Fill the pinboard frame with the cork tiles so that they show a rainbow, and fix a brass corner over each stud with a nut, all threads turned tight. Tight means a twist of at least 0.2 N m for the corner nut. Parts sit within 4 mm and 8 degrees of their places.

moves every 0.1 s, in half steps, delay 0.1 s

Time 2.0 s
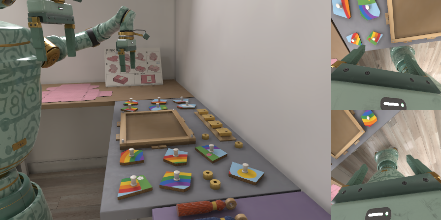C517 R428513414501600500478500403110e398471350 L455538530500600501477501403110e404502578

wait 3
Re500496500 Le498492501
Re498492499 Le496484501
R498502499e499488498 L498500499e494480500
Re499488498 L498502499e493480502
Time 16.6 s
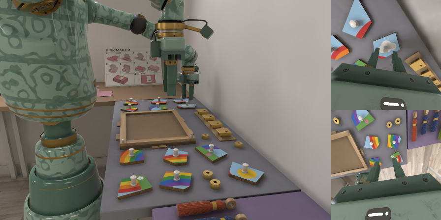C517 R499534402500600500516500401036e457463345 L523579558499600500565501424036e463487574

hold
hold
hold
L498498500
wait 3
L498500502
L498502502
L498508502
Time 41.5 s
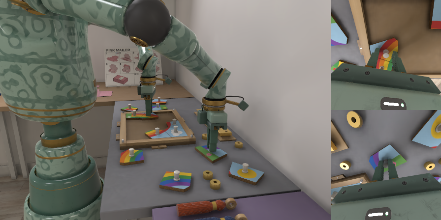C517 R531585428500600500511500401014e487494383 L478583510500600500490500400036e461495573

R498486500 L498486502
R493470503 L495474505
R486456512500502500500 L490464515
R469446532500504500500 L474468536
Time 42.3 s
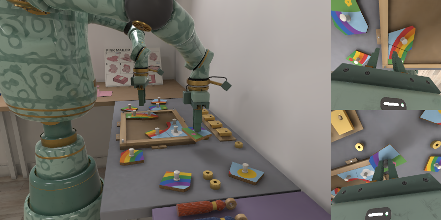C517 R516571443500600500505500400014e489486383 L466575528500600500490500400036e448489590

R401496592500510500500 L428502602
R401500592500510500500e520500566 L438506586
R401500592500510500500 L453510566
R403498592500510500500 L474514538
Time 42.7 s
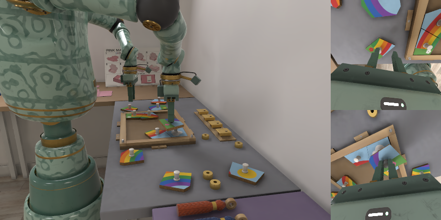C517 R495571462500600500498500400014e493486396 L453576546500600500490500400036e427486603

R403498592500510500500 L487516516
R403500590502510500500 L497510506
R403500588502510500500 L500504500
R413504582502510500500
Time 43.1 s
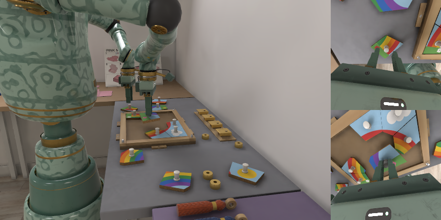C517 R475571481500600500491500400014e494488417 L452579548500600500490500400036e425486604

R427512568500508500500
R451520545500506500500
R472526526
R488522510
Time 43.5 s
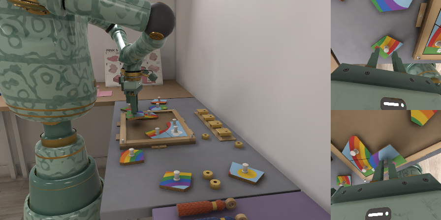C517 R464575491500600499487499401014e491493430 L452579548500600500490500400036e425486604

R498512502
hold
hold
hold
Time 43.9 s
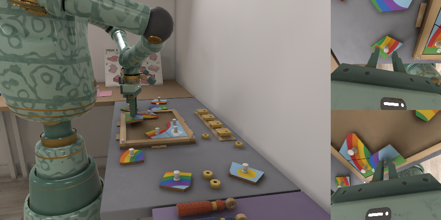C517 R464577492500600500487500401014e490494431 L452579548500600500490500400036e425486604

hold
hold
hold
R500500498
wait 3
L500500500
R500502498502502502500 L500504500
R500504498 L498510500
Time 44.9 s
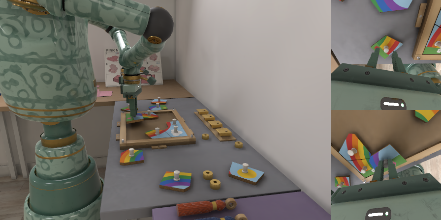C517 R464577491500600500486500401014e490494430 L452579548500600500490500400036e425486604

R501508496 L498514498
R498510498 L498518498
R498510500 L500520500
R500510500 L500520500
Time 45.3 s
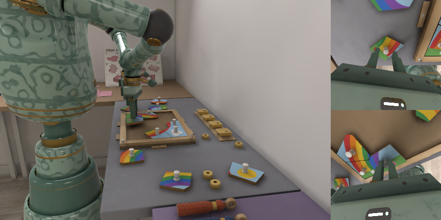C517 R464579491499600500486500401014e490496429 L452583548500600500490500400036e426488603

R500512500 L500516498
R498512500 L500510500
R496508501 L500506500
R496504501
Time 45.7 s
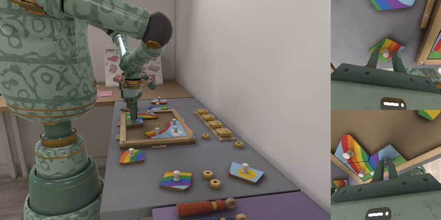C517 R464581491499600500486500401014e489497430 L452585548500600500490500400036e427490602

R498504502500500500522 L498500500500500500464
hold
hold
hold
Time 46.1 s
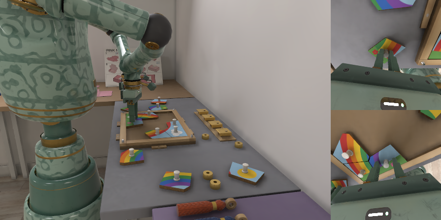C517 R463582491499600500486500401036e489498430 L452586548500600500490500400014e427490602

R500498500
R500494500 L500494500
R500486498 L500488498
R503474494 L501470492500498500500
R510464487 L503456482500494500500
R529468468500498500500 L509446457500488500500e532484491
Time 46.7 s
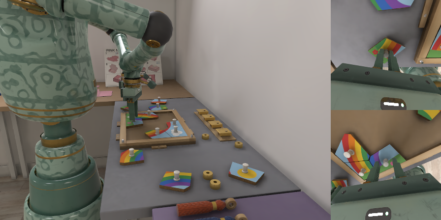C517 R464578491499600500486500401036e491494428 L452581547500600500491500400014e426488603

R549478445500496500500 L513448427500482500500e565492474
R569490422500496502500 L520460398500476500500
R583496408500496502500 L525476378500472500500
R588500400498496500500 L526490368500468502500
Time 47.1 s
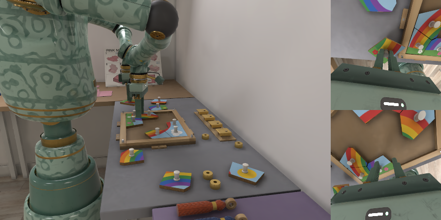C517 R475574478499600501488500401036e494490411 L455572530500600500506500400014e444489593

R588500398498496500500 L526496368500468500500
R588500400500496500500 L526498368498468500500
R588500400500494500500 L524500368498468500500
R588500400 L525500366498466500500
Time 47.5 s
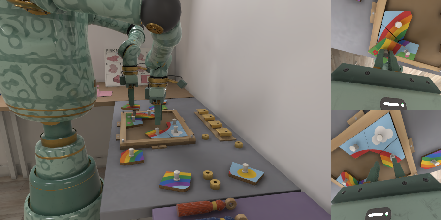C517 R494574458499600501492501400036e491487390 L461572503500600500528500404014e464494568

R588500400498496500500 L526498368500466500500
R588498400500494500500 L526498368498468500500
R588498400500494498500 L526500368498468500500
R588500400500494498500 L525502374498468500500
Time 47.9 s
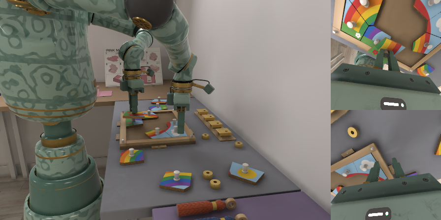C517 R513574437499600500495500400036e486485377 L467572476499600500550501413014e473497541

R590500403 L523506388498472498500
R588500402498496500500 L517516416498480498500
R588498402498494500500 L512526445498486500500
R585498408500494498500 L508526475498492500500
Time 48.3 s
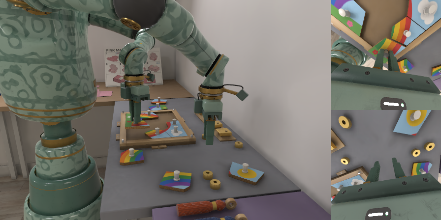C517 R532574416499600500498500400036e484486373 L470574454500600500564501423014e472499523

R578500415500494498500 L503520494
R561508434 L502510502
R541512456
R521514479
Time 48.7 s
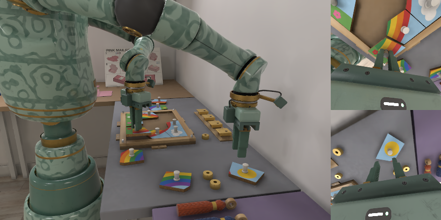C517 R546575400499600501501501400036e485490377 L471577452500600500566500425014e471501522

R507512493
R500508502
hold
hold
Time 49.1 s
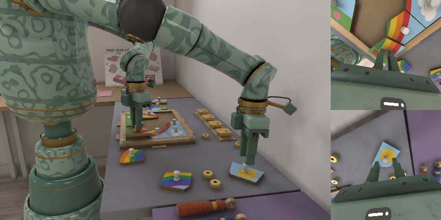C517 R548578398500600500501500400036e485492378 L471577453500600500566500425014e471501522

hold
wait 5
R500500502 L500500500
R500502502 L500502498500502500500
R500508502 L500506498
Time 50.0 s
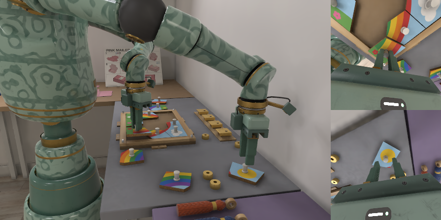C517 R548578398500600500502500400036e486492379 L471577453500600500566500425014e471501522

R500514500 L500508498500502500500
R498520500 L500510500
R498522500 L498510500
R500520502 L498512500
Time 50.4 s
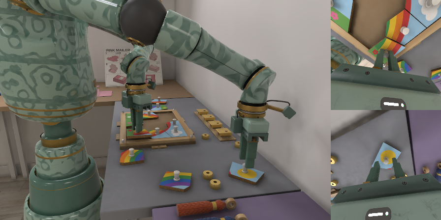C517 R548581398500600500502500400036e486495381 L472579452500600500565500424014e470503521

R500516500 L500512500
R498510500 L500510500
R500506500 L498508500
L498506500
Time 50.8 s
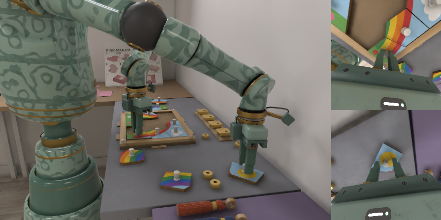C517 R548584398500600500502500400036e486496382 L472582452500600500565500424014e470504521

R500500502500498500464 L498504500500500498522
hold
R498498500
hold
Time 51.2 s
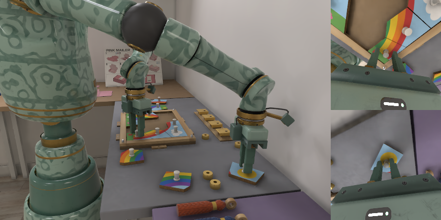C517 R548585398500600500502500400014e486497382 L471583452500600500565500424036e469504521

hold
R500494500 L500494502
R500486502 L500486502
R497470508e502474484 L501474506
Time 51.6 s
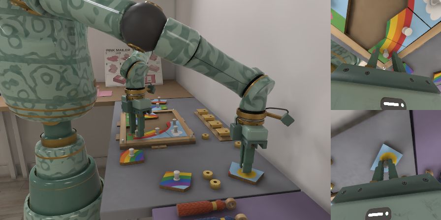C517 R548584398500600500502500400014e486496382 L471582452500600500565500424036e470504521

R491456517500498500500 L502466516
R480446539500492500500 L503468545
R469448568500486500500 L509478574
R457462595500480502500 L512490605
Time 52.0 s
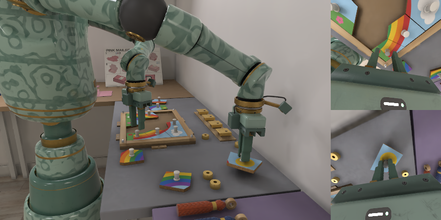C517 R547576402500600500505500400014e486490377 L472577456501600500565499424036e472500526

R448478611500476502500 L513496623e492492618
R445490621500474502500 L516500632
R445496623500474500500 L516500634
R443500623502474500500e522496554 L516500634
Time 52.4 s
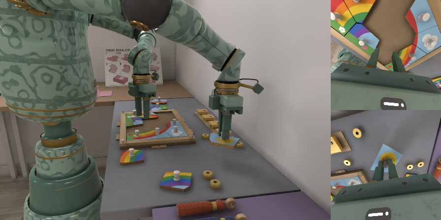C517 R535571427500600499523499403014e489486382 L475575484501600499565499424036e469497556

R443500623502474500500 L516500634
R445498623500474500500 L514500634
R443498623500476500500 L514500634
R445498623502476500500 L516500632
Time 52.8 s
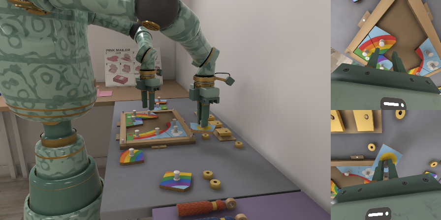C517 R524571452500600499541499409014e493486397 L478575512500600499565500424036e457493579

R445500621502474500500 L516500632
R445500623500474500500 L516500634
R443498623500474500500 L516498634
R445498623500474500500 L516500634
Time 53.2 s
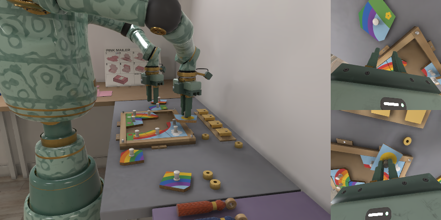C517 R512571478500600499557500418014e494489416 L482575539500600500565500424036e442488594

R445498621502474500500 L516500632
R445500619502474500500 L516500630
R448502613502476500500 L515500626500500498500
R457508597502480498500 L512502607
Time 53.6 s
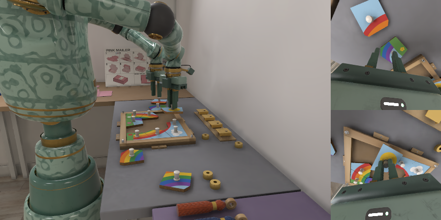C517 R500571503499600499571500430014e488492439 L485575567499600500565500424036e430486602

R466518574500486498500 L510506582
R479524543500490498500 L507512550
R491524519 L503516523
R497516504 L501512506
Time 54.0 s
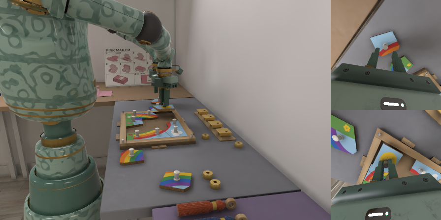C517 R494575517500600499578500437014e481497450 L486577582500600500565500424036e427486603

L500504500
hold
R500500500
hold
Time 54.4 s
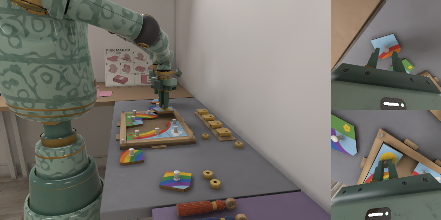C517 R494576517500600500578500437014e481497450 L487578583500600500565500424036e428486603

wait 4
R500500498
Re502496498
R498500498
hold
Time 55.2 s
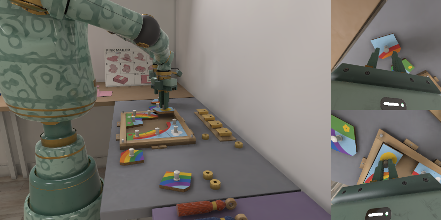C517 R494577517500600500577500437014e481497450 L487579583500600500565500424036e427486603

hold
L500500500
R500500500 L500504498
R500504500 L500510498
R498508502 L500516498
R498510500 L500520498e511502496
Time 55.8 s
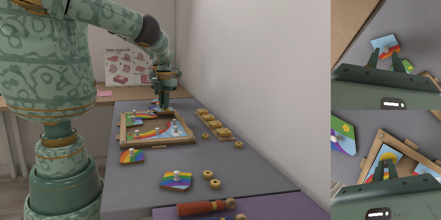C517 R494577517500600500577500437014e480497451 L487580583500600500565500424036e428487602

R498510500 L500520498
R500510498 L500518500
R500510500 L498516500
R498510500 L498512500
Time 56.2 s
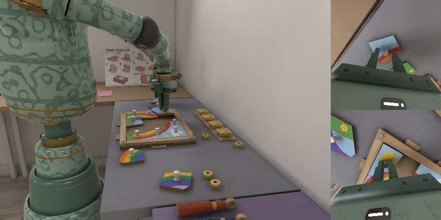C517 R494580517500600500578500437014e480499451 L487584582500600500565500424036e430489601

R498508500 L500506500
R500506500 L500502500
R500504500500500500522 L500500498500500500464
hold
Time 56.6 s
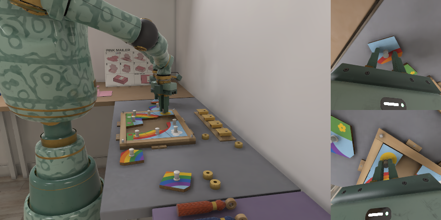C517 R494582517500600500577500437014e479500451 L487586582500600500565500424036e430489601

L498498500
hold
hold
hold
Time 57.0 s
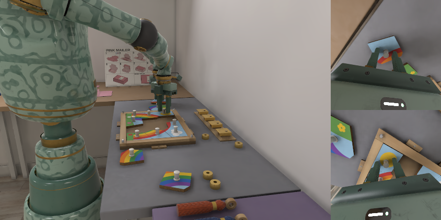C517 R494582517500600500577500437036e479500452 L487586582500600500565500424015e430489601

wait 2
R500498498
R500494498 L500494500
R498486498 L500486498
R497474493500498500500 L501470492500502500500
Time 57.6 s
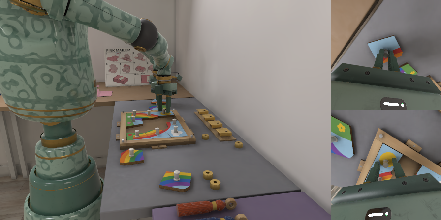C517 R494581517500600500577500437036e480499451 L487585582500600500565500424014e430489601

R495466483500492500500 L501456482500506500500
R488468458502476500500e538470449 L503446456500518500500
R483478427500460502500 L509446427500528500500
R475488397500444502500 L514460395500538500500
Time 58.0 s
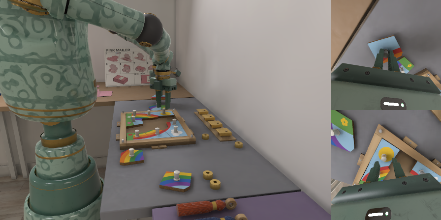C517 R493575511501600500584500446036e487494441 L487576576500600500558500419014e431485602

R468498378500434502500 L515478375500544500500
R467500370500428502500 L516490367500548500500
R466500367500426502500 L516496367500548500500
R464500367498426502500 L516498367500550500500
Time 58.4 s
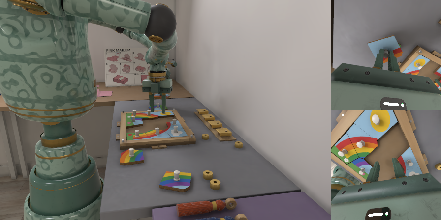C517 R487574486501600501600500490036e493492416 L491572551500600500530500405014e444487593

R464500367498426502500 L516500367500550500500
R466502365498426502500 L516500367500548500500e577512419
R466502367500428502500 L516500367498548500500e572510412
R466500367500426502500 L516500373498546500500
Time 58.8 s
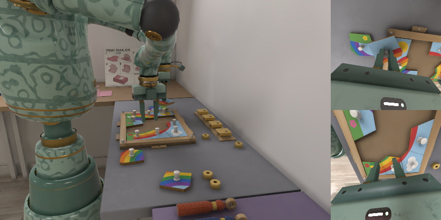C517 R481574463500600501593499535036e492491396 L495572527500600501499501400014e456489581

R466500367498426502500 L512504384498542500500
R467500375498432502500 L509514412500532500500
R469502388500438502500 L507524440500522500500
R477508415500452500500 L505524470498512498500
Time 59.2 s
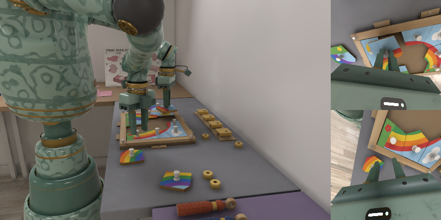C517 R473574433500600501560500580036e479487365 L498574502499600501468501405014e468494561

R484516445498470500500 L500518490
R492516474498486500500 L500510500
R497512491
R501506496
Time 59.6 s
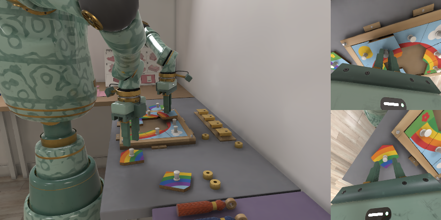C517 R471577423500600500543500590036e474487359 L498578499500600500465500406014e468496559

hold
R500500500500500500500
hold
hold
hold
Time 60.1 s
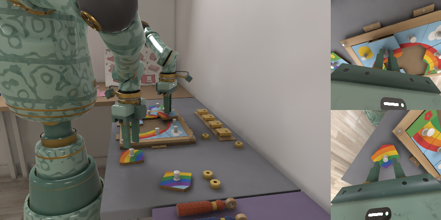C517 R471577423500600500543500590036e474487359 L498578499500600500465500406014e468496559

R498500500
R498504500 L500502502
R498510500 L500506502500502500500
R498516502 L498508500
R498520502 L498510500
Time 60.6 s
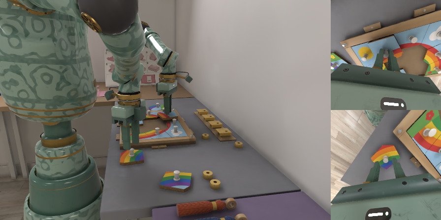C517 R471579423500600500543500590036e474489360 L498579499500600500464500407014e468497559

R498522500 L500510500
R498520500 L500510500
R500518500 L500510500
R500512500 L500510500
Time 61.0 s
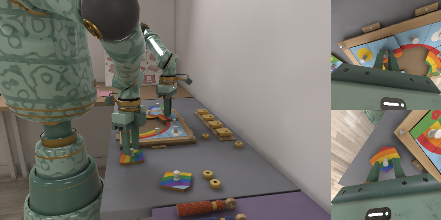C517 R470583423500600500543500590036e474491361 L498581499500600500464500407014e468498559

R500506500 L500510500
L498506500
R500500500500500500464 L498504502500500500522
hold
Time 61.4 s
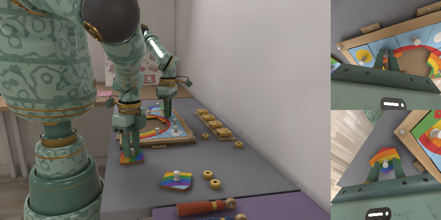C517 R471585423500600500543500590015e474492361 L498583499500600500464500407025e467499558

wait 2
L500498500
R500494500 L500494500
R500488500 L500486500
R500472502500504500500 L497474506500496500500
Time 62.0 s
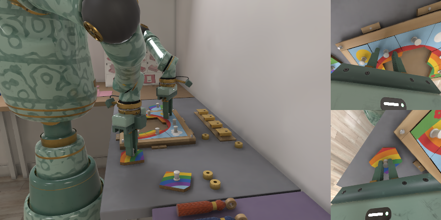C517 R471584423500600500543500590014e474491361 L498582499500600500464500407036e467498559

R501456506500510500500 L495466517500490500500
R505446519500528500500e513470506 L489468545500474500500
R509446532498548500500 L483478572500458502500
R514460543498568500500 L476490602500440502500
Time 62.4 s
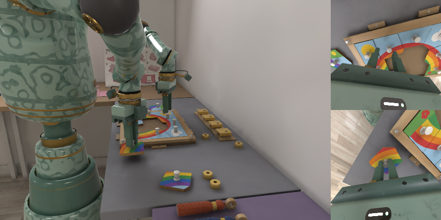C517 R471575425500600501555499583014e476486362 L497576505500600500477500403036e465494567

R517476549500580500500 L472496619502428500500
R518490553500588500500 L468500629502424500500
R518496553500588500500 L468500629500424502500
R518500553500588498500 L469502621500428502500
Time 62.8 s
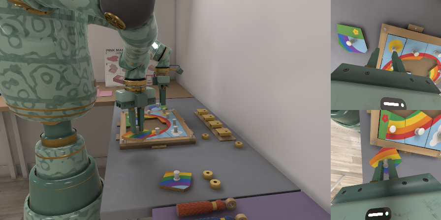C517 R475571435500600500592500540014e482487371 L491575530500600500527500404036e451490587

R518500553500588498500 L474502605502436500500
R518500553500590500500 L483510574502456500500
R518498553500590500500 L489514545500474500500
R518500553500590498500 L495514521500488500500
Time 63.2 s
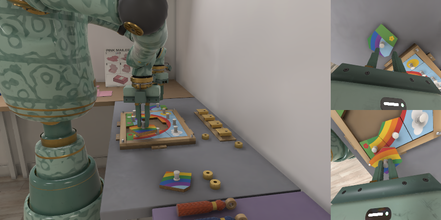C517 R478571445500600500599500485014e486489379 L486576548500600500561500420036e441488595

R518500553500588498500 L499510508
R518500553500588500500
R520498554500588498500
R518498553500590498500
